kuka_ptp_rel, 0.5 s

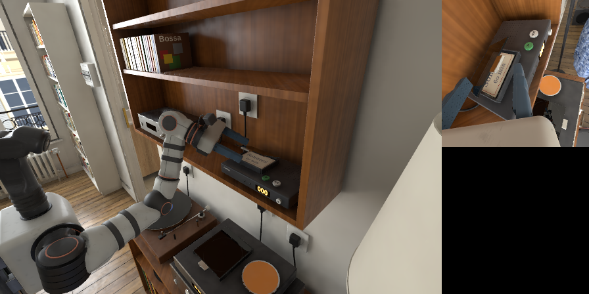R joints 81 -12 76 -60 -106 -153, 522 -289 586, 50 -73 -46, -85 -52 -9, 84. Torso joints 790. Camera 129 -690 892, 57 69 -44, 75 -66 -7

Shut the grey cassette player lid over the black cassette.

PTP_REL {A1 -5.22, A2 -1.12, A3 7.52, A4 -2.02, A5 -0.40, A6 -2.66}
GRIP(83.7)
